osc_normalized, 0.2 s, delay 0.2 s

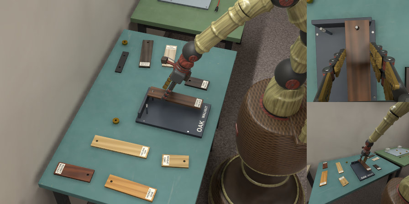R 533 -51 89, 35 -7 -93, -29 -96 -4, 56. Base. Camera 580 1215 1487, 1 -65 -76, -100 0 -1

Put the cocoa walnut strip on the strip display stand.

[0.015, 0.000, -0.112, -0.028, 0.044, 0.001, 0.29, 0.000, 0.000, 0.000]
